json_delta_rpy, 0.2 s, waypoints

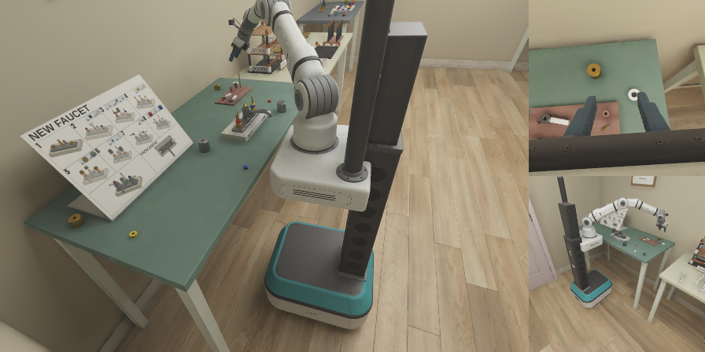R 602 -595 1025, 57 -5 -82, -8 -100 0, 53. Base. Camera -61 795 1457, 29 -71 -64, -95 -31 -8

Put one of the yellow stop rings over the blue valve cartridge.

{"arm": {"position": {"x": 25.1, "y": -37.3, "z": -88.1}, "rotation": {"roll": -0.4, "pitch": -4.0, "yaw": 0.0}}, "base": {"forward": 0.3, "left": 0.0, "turn_left": 0.0}}
